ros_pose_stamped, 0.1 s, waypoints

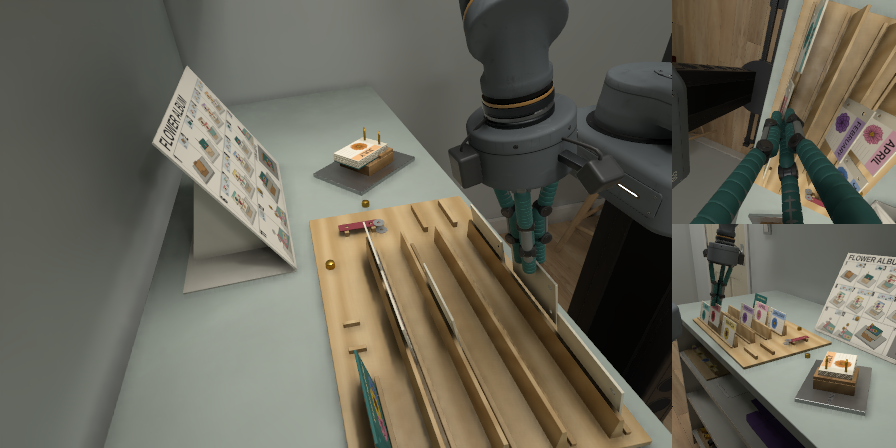R 331 164 109, -23 2 -97, 51 86 -10, 7. Camera 606 514 461, -9 -81 -58, -98 17 -9
pose: {position: {x: 0.3310, y: 0.1637, z: 0.1090}, orientation: {x: -0.266, y: -0.957, z: 0.020, w: 0.115}}
gripper: {position: 0.0072}

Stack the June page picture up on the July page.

pose: {position: {x: 0.3306, y: 0.1534, z: 0.1514}, orientation: {x: -0.266, y: -0.957, z: 0.021, w: 0.117}}
gripper: {position: 0.0000}
